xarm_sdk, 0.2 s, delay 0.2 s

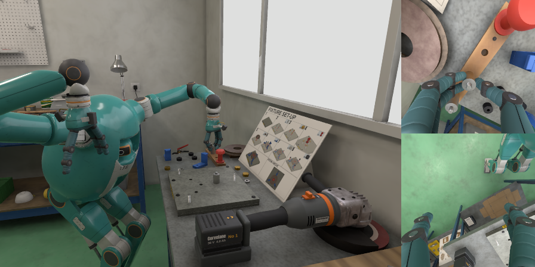R 257 -400 207, 0 0 -100, 0 100 0, 126, tips 0 -75 146, 12 74 147, -12 74 147. L 485 227 53, 0 0 -100, -53 -85 0, 14, tips 0 19 145, 12 -11 146, -12 -12 146. Base. Camera 747 -957 455, -26 93 -26, 96 26 -1
right.set_servo_cartesian([257.1, -399.5, 207.0, -180.0, 0.0, -179.9])
right.set_gripper_position(850)
right.move_thumb(0.0, -74.9, 145.6)
right.move_index(11.5, 73.6, 146.7)
right.move_middle(-11.5, 73.6, 146.7)
left.set_servo_cartesian([485.0, 227.4, 53.3, -180.0, -0.1, -32.0])
left.set_gripper_position(94)
left.move_thumb(0.0, 19.4, 144.5)
left.move_index(11.5, -11.2, 145.6)
left.move_middle(-11.5, -12.1, 145.8)
base.move(0.0, 0.0, 0.0)

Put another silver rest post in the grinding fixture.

left.set_servo_cartesian([485.0, 227.4, 57.3, -180.0, 0.0, -32.0])
left.set_gripper_position(1)
left.move_thumb(0.0, 3.8, 138.6)
left.move_index(11.5, 0.6, 140.7)
left.move_middle(-11.5, 0.6, 140.8)
base.move(0.1, -0.1, 0.0)
